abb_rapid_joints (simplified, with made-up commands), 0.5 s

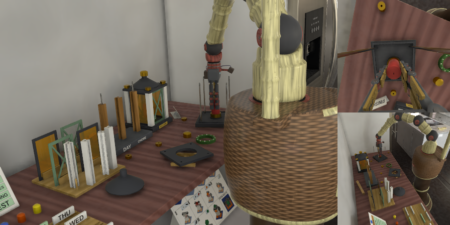R joints 42 53 21 66 0 39 -67, 559 -468 93, 1 0 -100, -42 91 0, 38. Torso joints 425. Base. Camera -476 1175 697, 60 -74 -31, -79 -61 -7
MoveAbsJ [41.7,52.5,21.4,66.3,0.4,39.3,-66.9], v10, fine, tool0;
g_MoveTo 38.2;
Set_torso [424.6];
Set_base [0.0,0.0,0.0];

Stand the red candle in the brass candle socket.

MoveAbsJ [41.7,53.2,21.4,65.8,0.3,39.2,-66.8], v10, fine, tool0;
g_MoveTo 26.2;
Set_base [0.1,0.1,0.0];
